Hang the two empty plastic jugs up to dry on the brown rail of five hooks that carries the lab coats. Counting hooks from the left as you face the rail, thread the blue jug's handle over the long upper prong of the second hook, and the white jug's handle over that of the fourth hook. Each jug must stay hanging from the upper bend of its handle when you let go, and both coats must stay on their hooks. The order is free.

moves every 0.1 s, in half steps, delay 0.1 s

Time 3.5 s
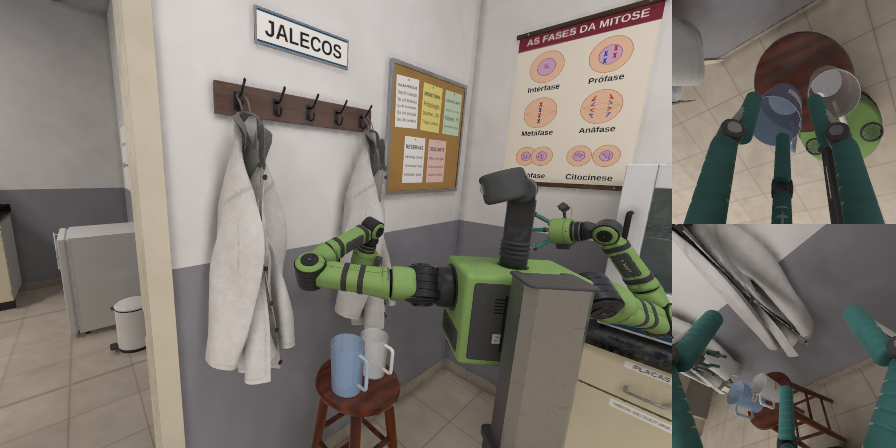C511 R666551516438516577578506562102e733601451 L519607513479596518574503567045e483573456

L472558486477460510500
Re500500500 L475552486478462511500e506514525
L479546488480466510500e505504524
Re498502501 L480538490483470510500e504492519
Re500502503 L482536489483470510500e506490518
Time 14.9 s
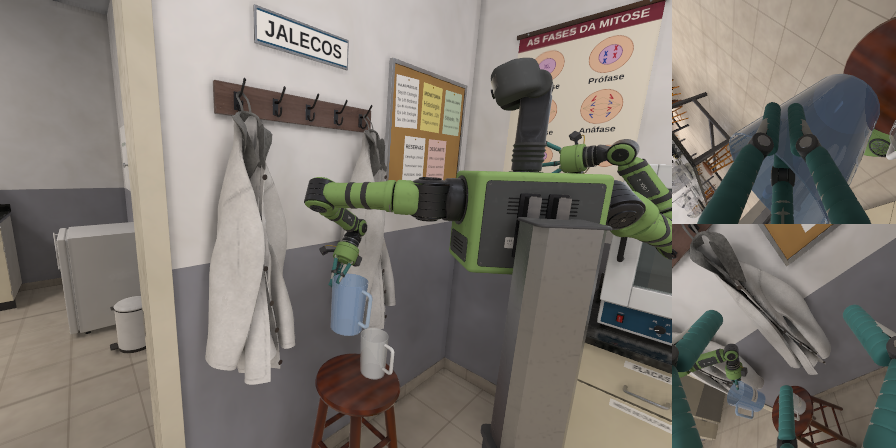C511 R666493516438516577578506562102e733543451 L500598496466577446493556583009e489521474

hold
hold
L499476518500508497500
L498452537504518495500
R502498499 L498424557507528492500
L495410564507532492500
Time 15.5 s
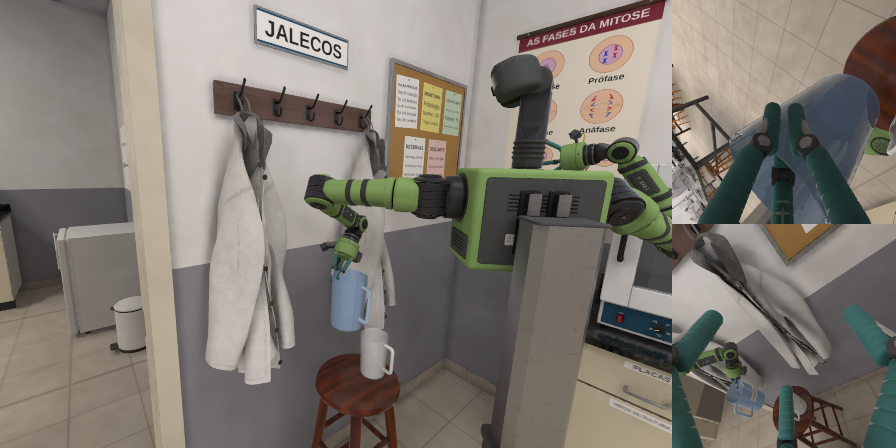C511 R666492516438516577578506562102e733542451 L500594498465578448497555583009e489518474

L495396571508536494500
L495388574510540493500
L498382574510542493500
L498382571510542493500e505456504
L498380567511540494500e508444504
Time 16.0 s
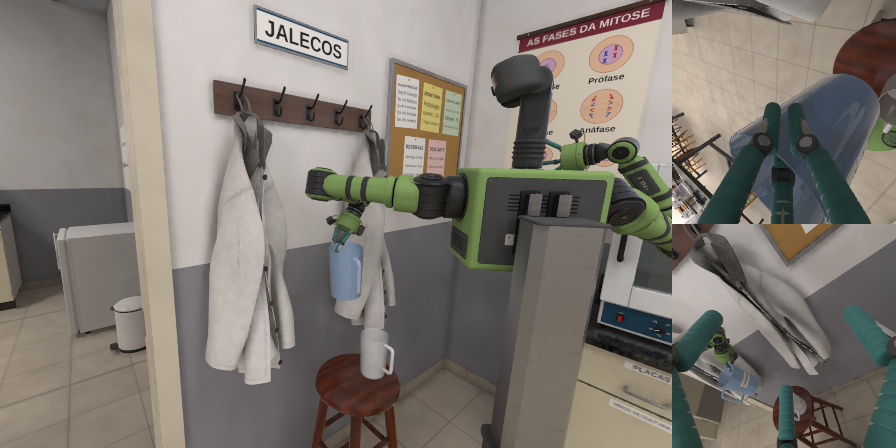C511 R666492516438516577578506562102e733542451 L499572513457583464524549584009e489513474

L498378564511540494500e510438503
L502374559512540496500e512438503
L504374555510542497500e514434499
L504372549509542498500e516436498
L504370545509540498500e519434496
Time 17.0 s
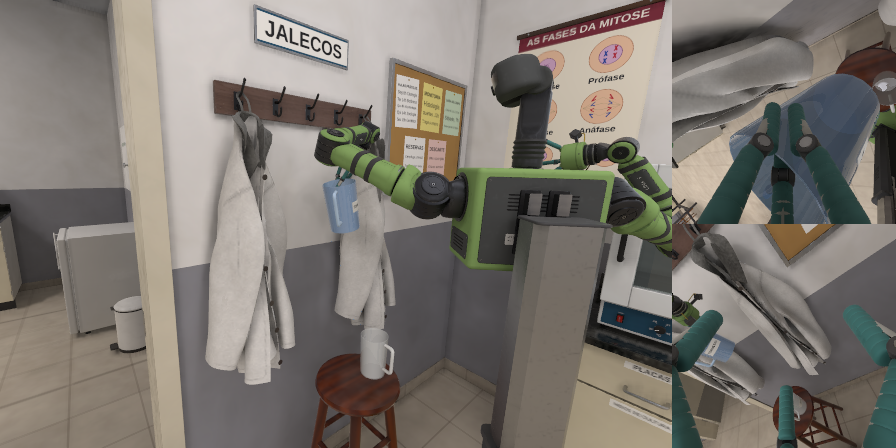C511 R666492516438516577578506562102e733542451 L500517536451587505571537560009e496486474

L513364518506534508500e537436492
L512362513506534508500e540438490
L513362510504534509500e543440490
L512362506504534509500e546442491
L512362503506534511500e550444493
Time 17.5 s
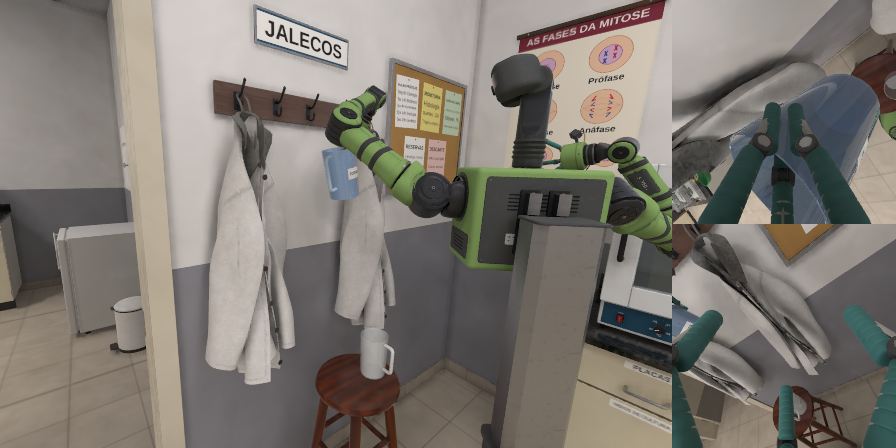C511 R666492516438516577578506562102e733542451 L502490540451585520582538543009e505472472

L512362499506534511500e553446490
L511364494506534511500
L509364488507536512500
L508366481507538512500
L505370474508540514500
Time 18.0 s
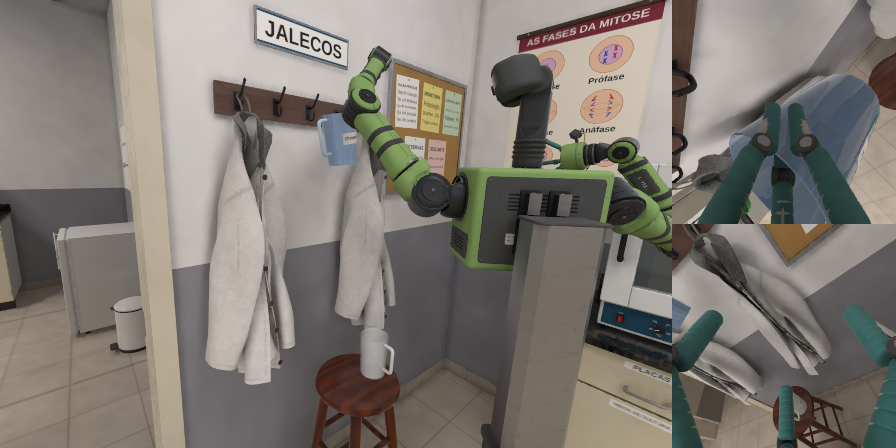C511 R666492516438516577578506562102e733542451 L505460540452580535588542523009e517460471

L505378466506540515500
L498398464506538515500
L493422468504536512500
L489446476503530510500
L488464484502524509500
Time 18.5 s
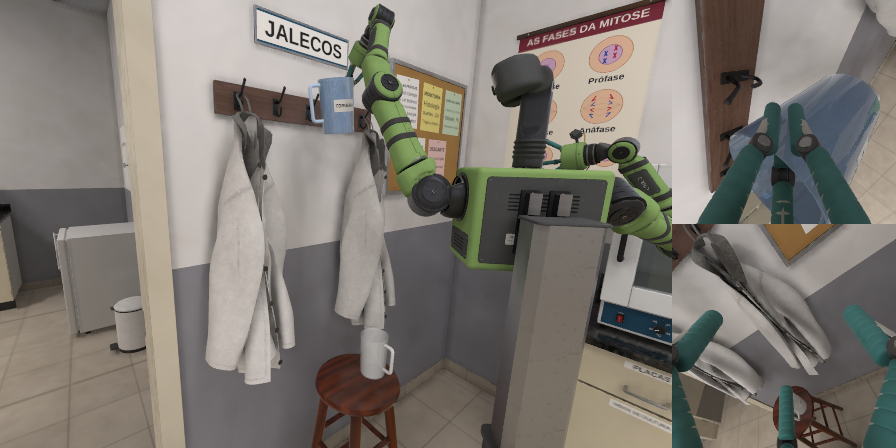C511 R666492516438516577578506562102e733542451 L506432533459573554586551497009e529451468

L491480492
L495492496500506503500
hold
hold
hold
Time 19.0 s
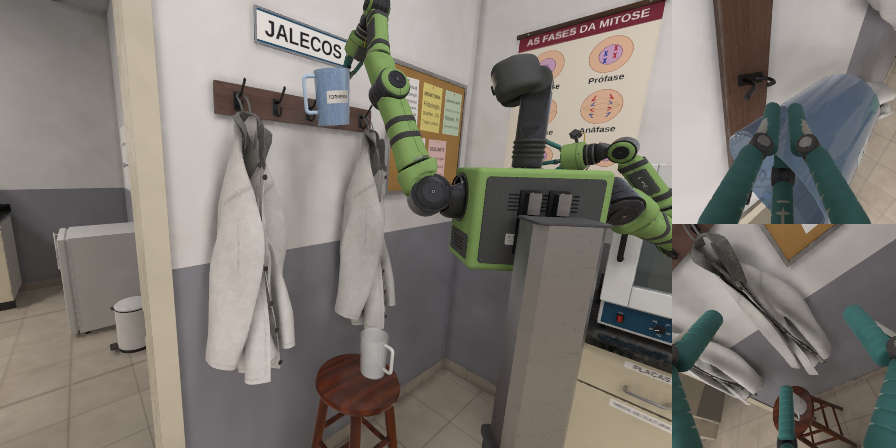C511 R666492516438516577578506562102e733542451 L504428531462571559583554488009e533450467

L493506500495500506500
L484516502490500513500
L472524503485502516500
L468528504483502518500
L466530505480502517500
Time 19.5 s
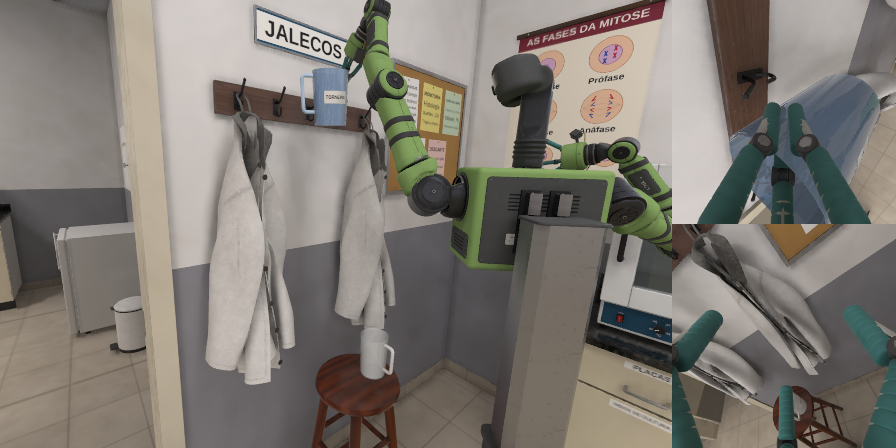C511 R666492516438516577578506562102e733542451 L502430531458572555580558485009e531451467

L466530505480500520500
L466530505478500521500
L466530505478502521500
L466530505480502520500
L465530506480502520500
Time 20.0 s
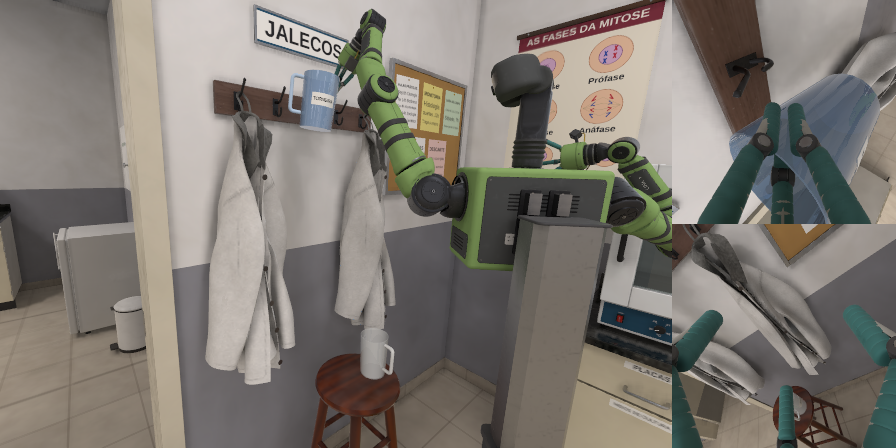C511 R666492516438516577578506562102e733542451 L494436532448573545571566475009e526453468

L466530505480502520500
L470528503480504517500
L476526501482508516500
L480522500482510513500
L483518498482512509500
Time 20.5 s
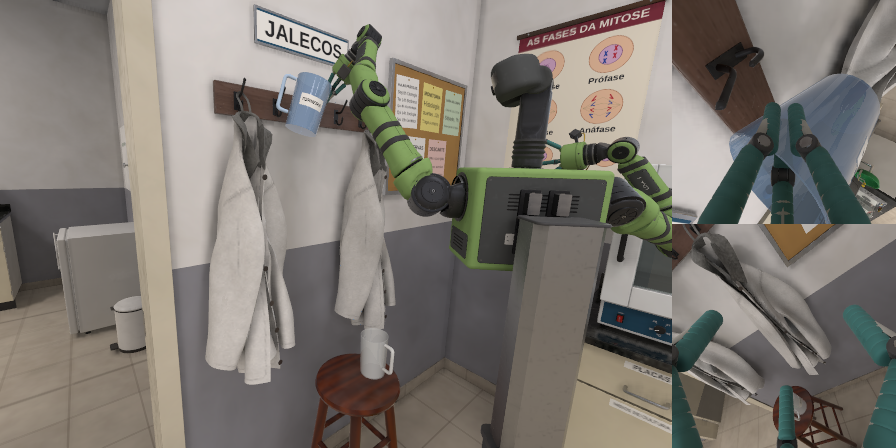C511 R666492516438516577578506562102e733542451 L488442533440571537561571464009e520457468

L486516498482512506500
L489514498484512505500
L491514502485514504500
L494512502486514501500
L497512502484514499500
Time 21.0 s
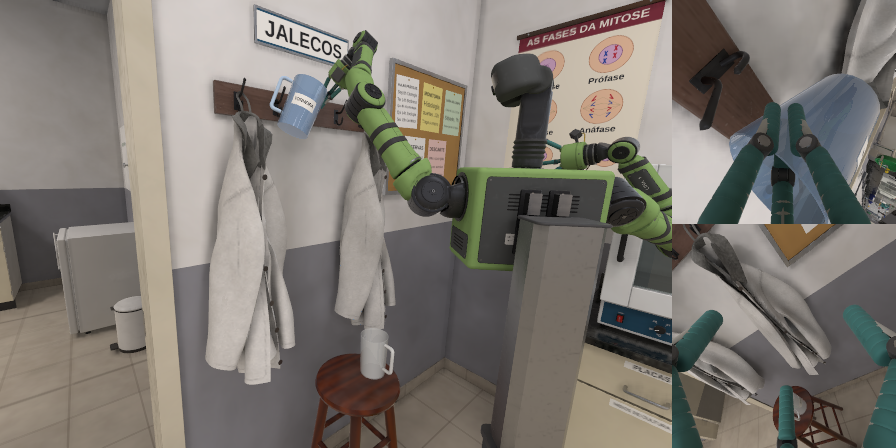C511 R666492516438516577578506562102e733542451 L484446533438572533552568449009e517458468

L500510503486512498500
L502510503486512498500
L502512506489510498500
L500514507492508499500
L496518508497506500500
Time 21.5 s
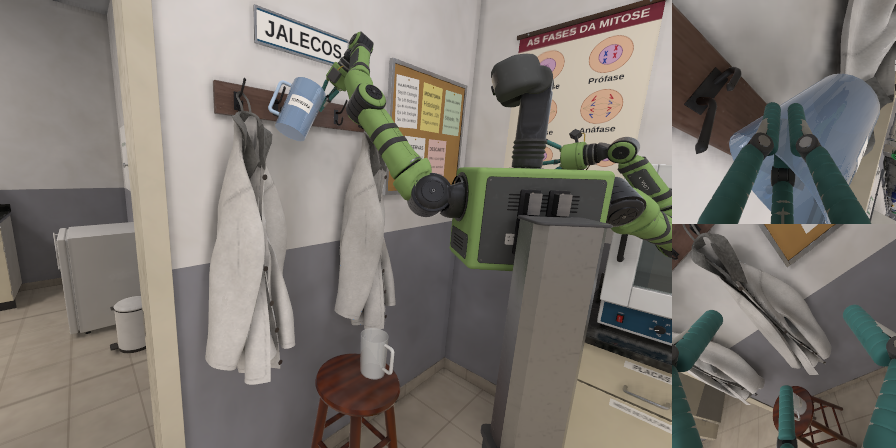C511 R666492516438516577578506562102e733542451 L484449534443576531548561437009e518459470

L493520510504502499500
L490522513508498501500
L488524514511494502500
L488526517511490504500
L488526521510486507500
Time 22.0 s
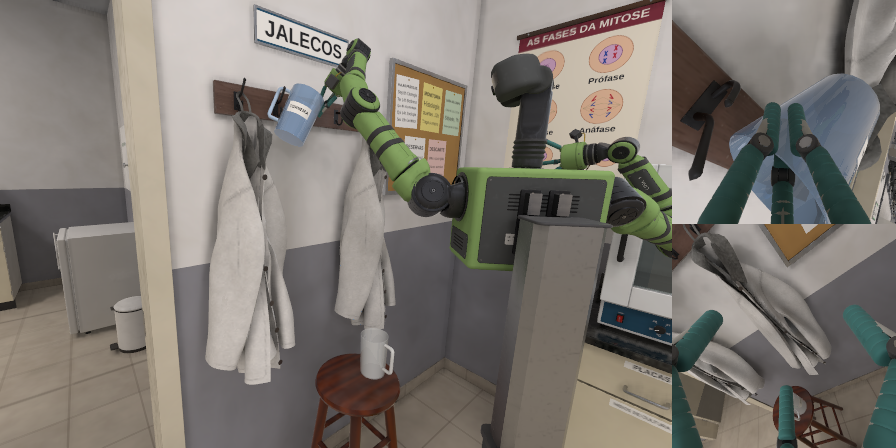C511 R666492516438516577578506562102e733542451 L482454536443575533547563438009e514461469

L487526522507484510500
L488524524504486509500
L487522520503488508500
L489516516503490508500
L493510508
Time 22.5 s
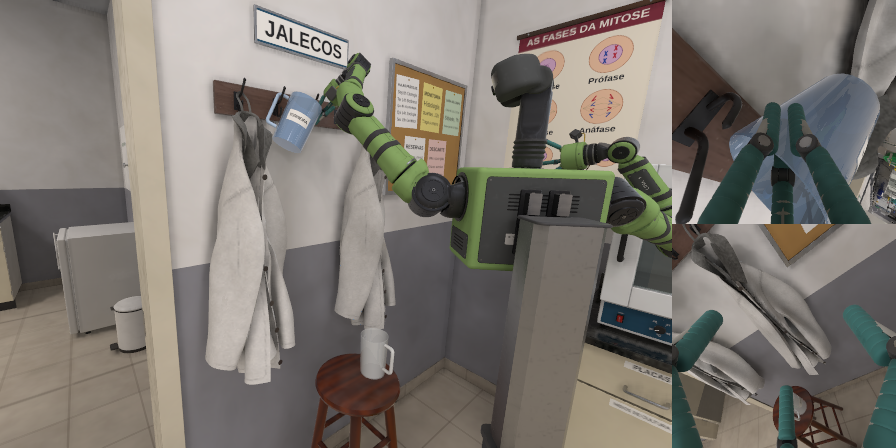C511 R666492516438516577578506562102e733542451 L479459541436570531550569447009e511465470

hold
hold
hold
hold
L500500500500500500536
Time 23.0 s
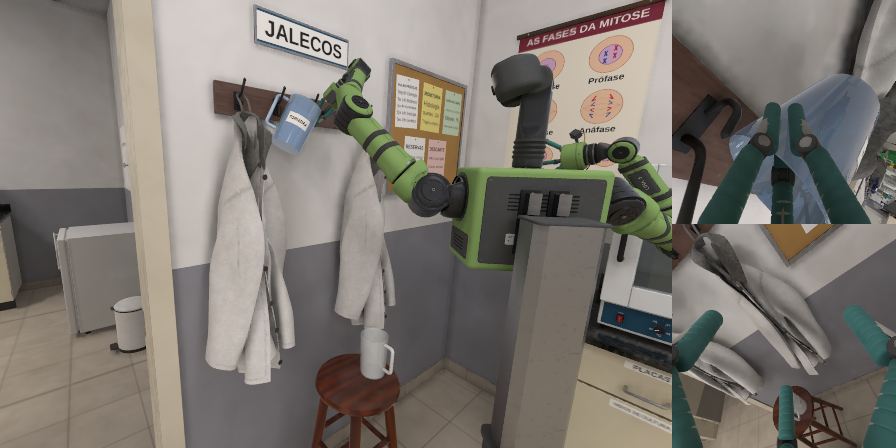C511 R666492516438516577578506562102e733542451 L478461542434568530550570449009e510465471

hold
L500500500
hold
hold
hold
L514484499
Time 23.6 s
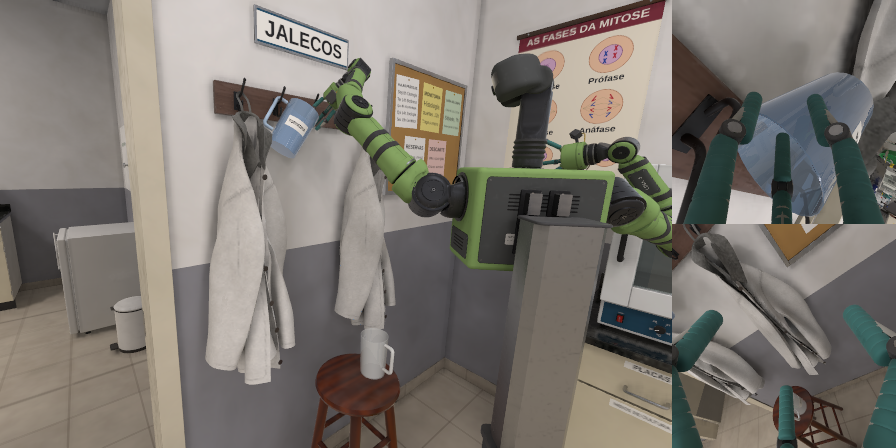C511 R666492516438516577578506562102e733542451 L478461542434568530550570449045e510465471

L528470497500502500500
L546456495500504500500
L558456494497506500500
L567466493497506500500
L574480495
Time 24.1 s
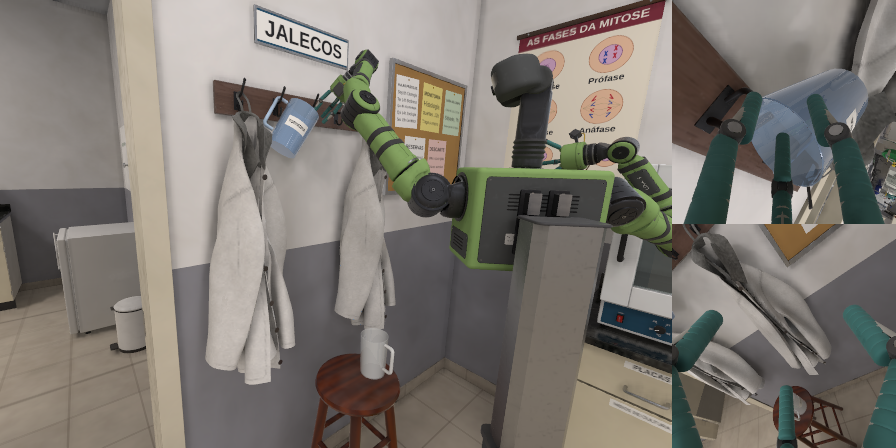C511 R666492516438516577578506562102e733542451 L484455541434569531549570448045e515462472

L579502496498504497500
L589516499496504495500
L599532499495504494500e513490498
L606544498496502491500e516486495
L594562495501494482500e504494492
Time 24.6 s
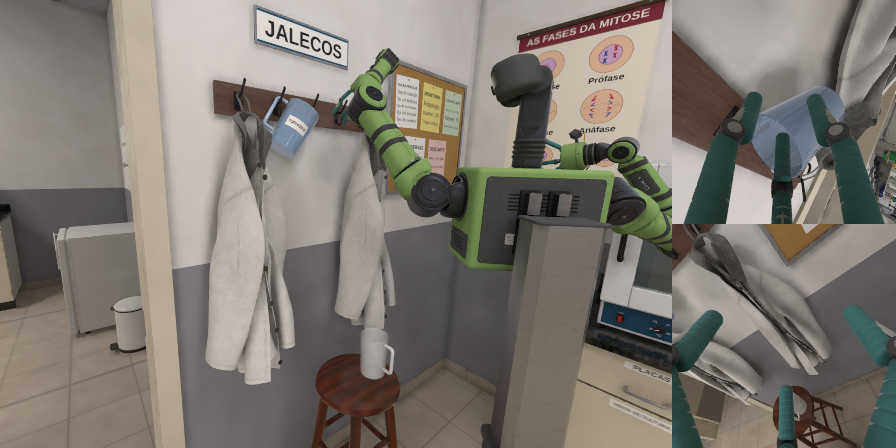C511 R666492516438516577578506562102e733542451 L505456541437571532548568444045e519459472

L575580494506486471500e486508495
L547594492508480464500
L525606494508476461500
L508616491506474461500
L502622489504472459500
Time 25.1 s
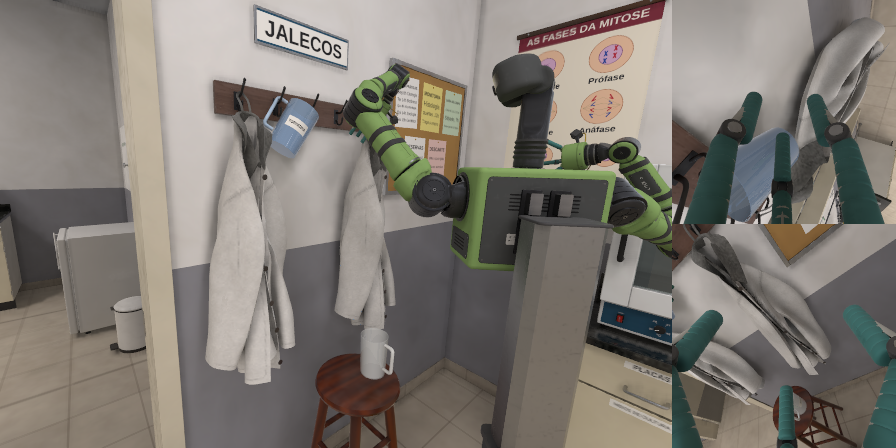C511 R666492516438516577578506562102e733542451 L519474539450582529568558454045e516461471

L499624486500472460500
L497624482500470460500e437562490
L494626479498470461500e438570487
L492630476498470461500e433586487
L491632474497470462500
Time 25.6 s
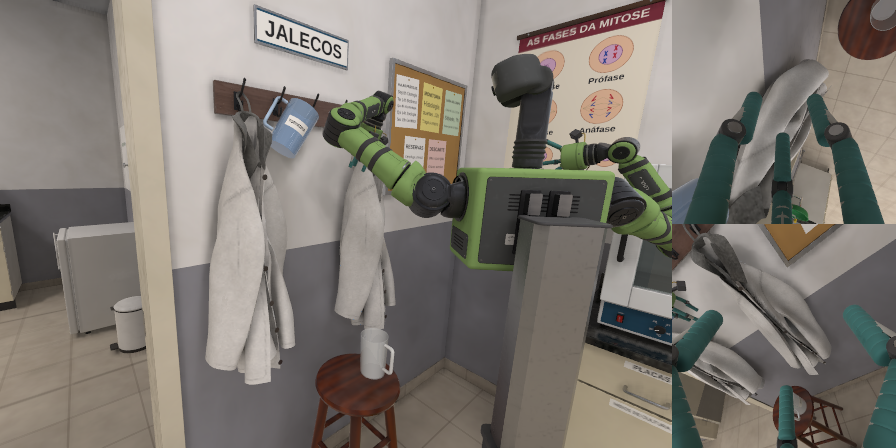C511 R666492516438516577578506562102e733542451 L518502536470593521590535472045e502474470

L488632474497470462500
L487632472496468465500
L489630468496468465500
L490630467496468465500
L495630466496468465500
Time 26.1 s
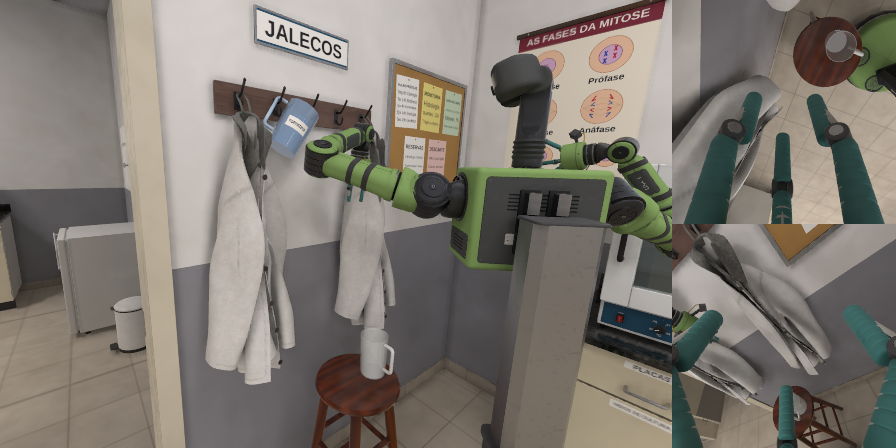C511 R666492516438516577578506562102e733542451 L516528530490598514599511492045e489495465

L495630466498466467500
L494630465496466468500
L496630465496466468500
L499630466494464469500e491574432
L503630468494464469500e497556432
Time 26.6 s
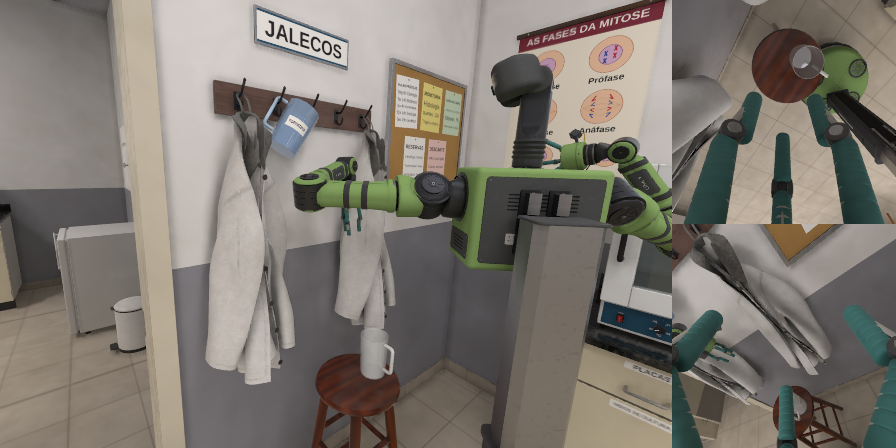C511 R666492516438516577578506562102e733542451 L514556523512599512597486518045e483518453

L504630469496464471500e500536440
L510630473494464472500e499512448
L513632478492464473500e498494471
L518632487492464476500e498480497
L522632493492464476500e498476527
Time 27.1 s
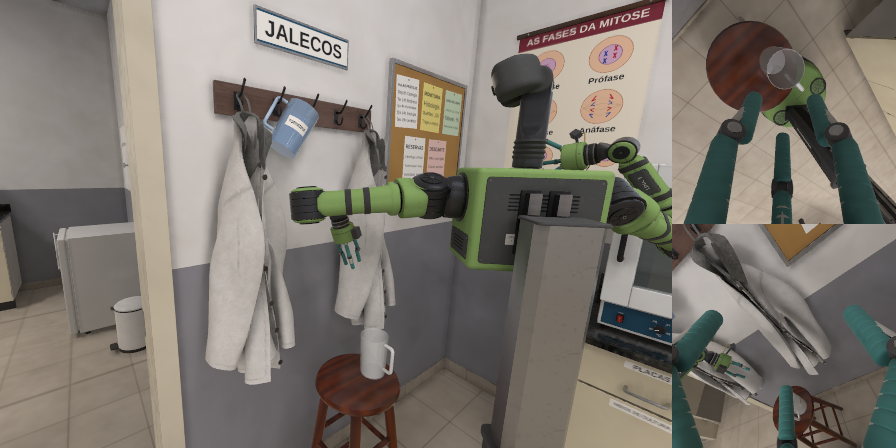C511 R666492516438516577578506562102e733542451 L516588516532594514582466546045e482525441

L528632501493464478500e498476554
L534632505493464480500
L536630511494464482500
L538626514494464485500e519522593
L535616516495466486500e523534588
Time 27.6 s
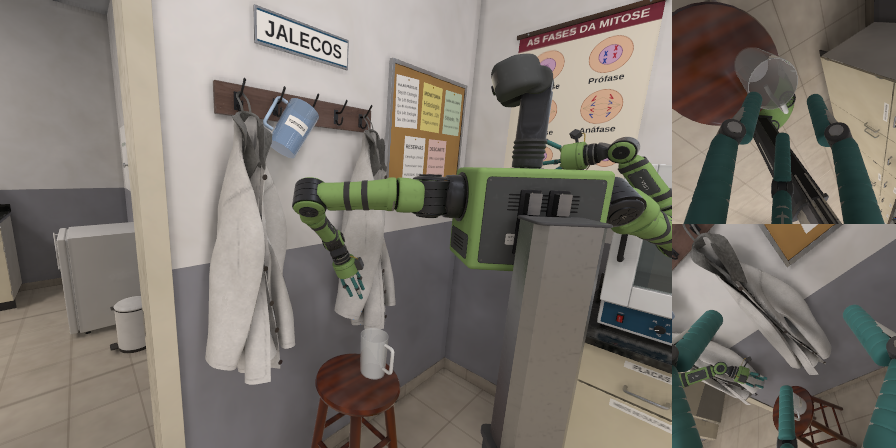C511 R666492516438516577578506562102e733542451 L523617516542589518560458568045e483521453

L533604518496470491500e525544574
L530586517497474492500
L525568514498480494500
L516542508
L507520502500494500500
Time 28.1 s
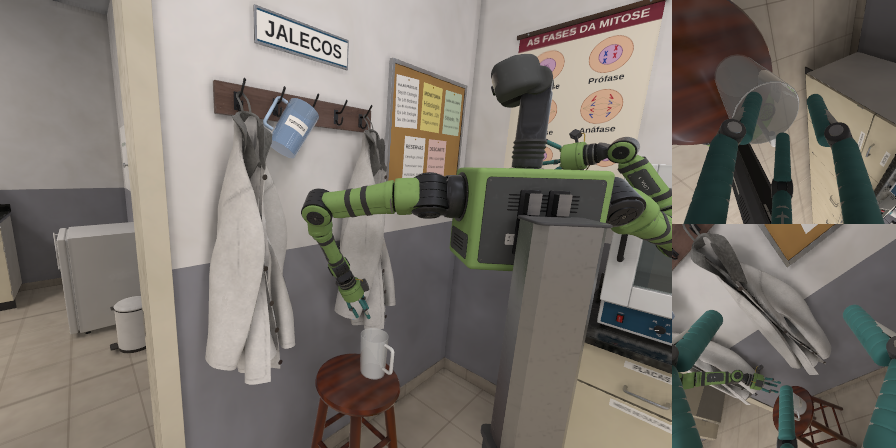C511 R666492516438516577578506562102e733542451 L529637520544587524541457580045e488530468

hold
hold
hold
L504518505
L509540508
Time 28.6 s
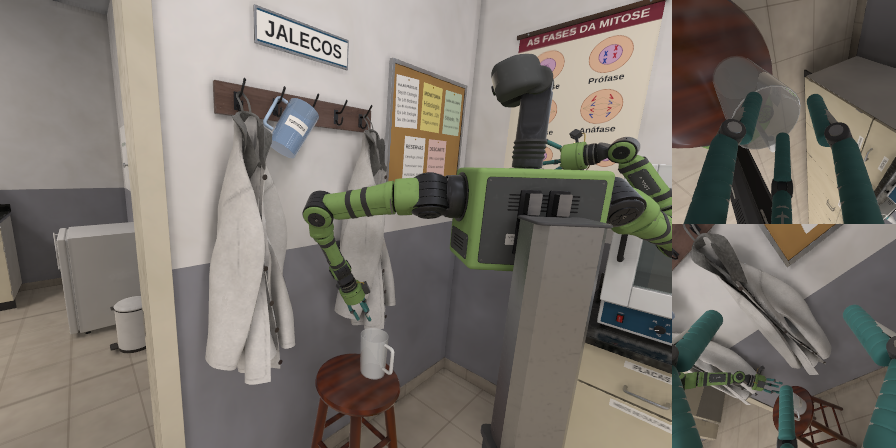C511 R666492516438516577578506562102e733542451 L530638520543587525540457581045e489531470

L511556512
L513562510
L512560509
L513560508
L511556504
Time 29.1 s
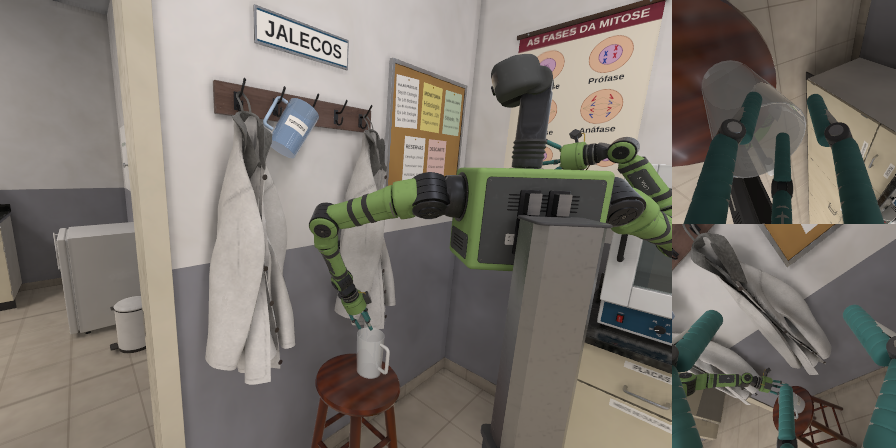C511 R666492516438516577578506562102e733542451 L532650522543587525540457581045e493540473

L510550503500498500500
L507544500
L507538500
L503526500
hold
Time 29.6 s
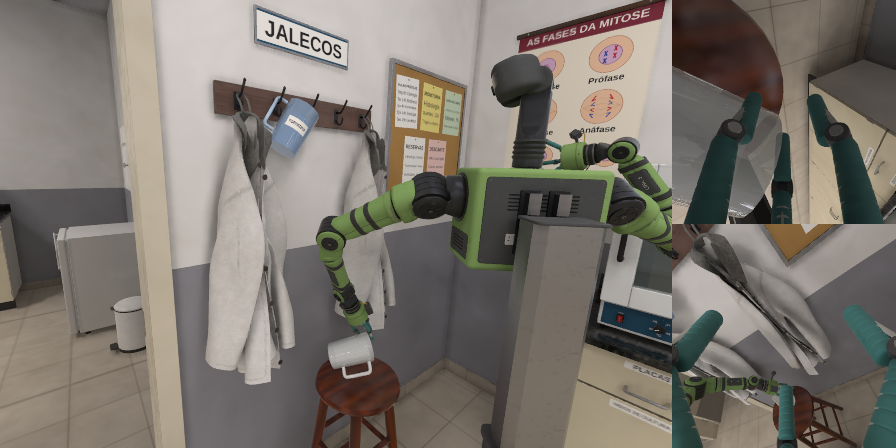C511 R666492516438516577578506562102e733542451 L534661523543587525540457581045e498550474

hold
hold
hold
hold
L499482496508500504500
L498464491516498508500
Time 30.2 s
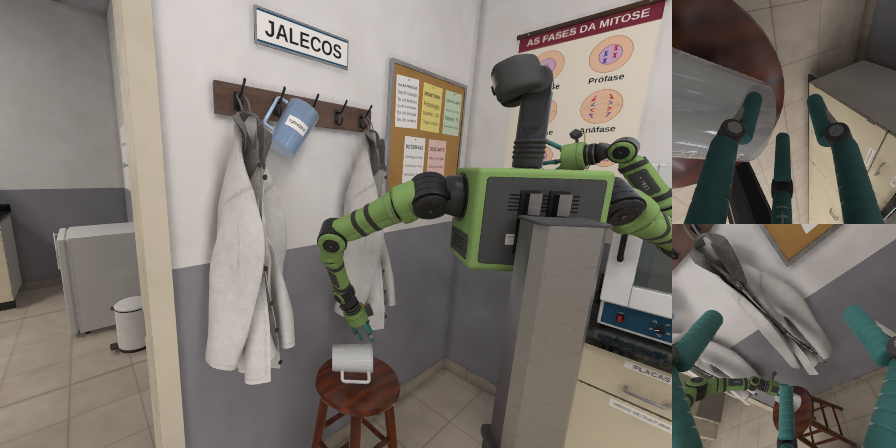C511 R666492516438516577578506562102e733542451 L534661523543587525540457581045e499552474

L504452489524496515500
L514452489524496519500
L525466494520498527500e512442563
L527480500515500534500e534456582
L525500504507502542500e555476591
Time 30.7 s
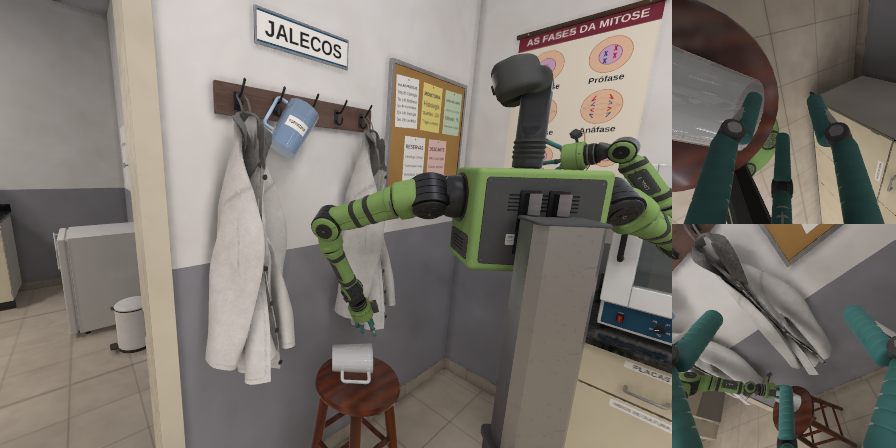C511 R666492516438516577578506562102e733542451 L536653521533586539543450575045e495541478

L523510508502504546500e570494590
L526516511498504547500e578504584
L527520512495506546500e583514575
L528522511491504544500e586520565
L528522511491504544500e589524556
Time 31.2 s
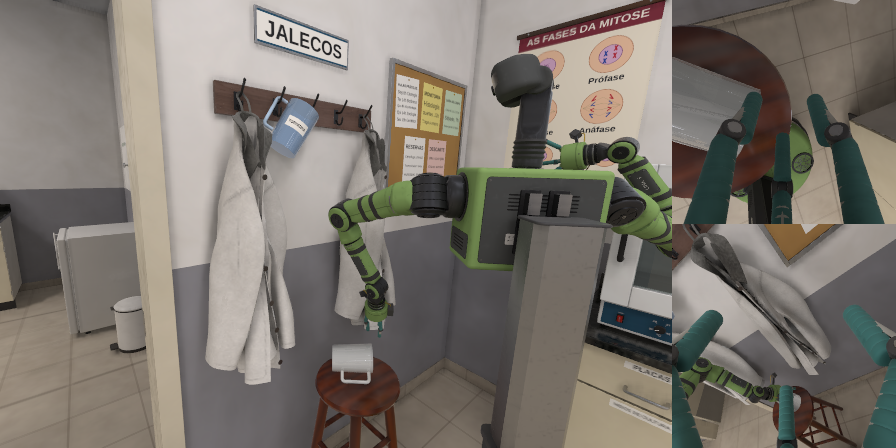C511 R666492516438516577578506562102e733542451 L542654523505591540559465572045e509539496

L527524510488504544500e589530546
L525524506488504544500e587538533
L521526504488504544500e583544521
L518526501490504543500e580550510
L516526498490504543500e576556501
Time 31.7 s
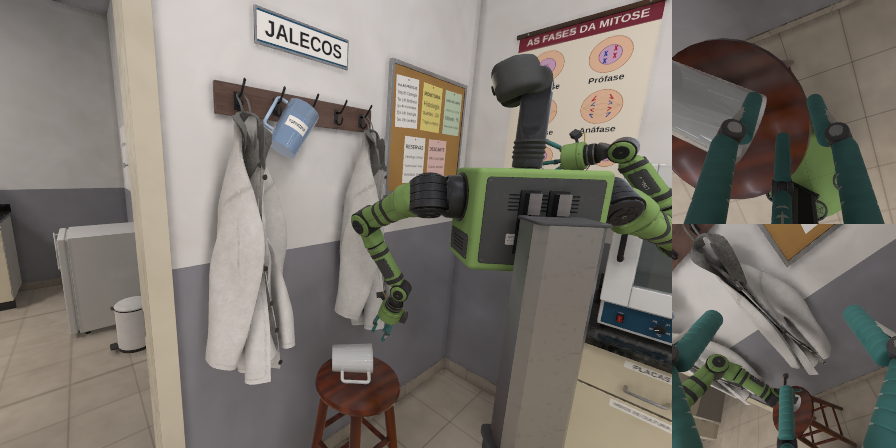C511 R666492516438516577578506562102e733542451 L548659525476591533569492572045e528546505

L515526496490504543500e574560492
L514524495490504543500e572564483
L512522493490504543500e571564475
L510520490489504538500e563562468
L506516488491504534500e555558464
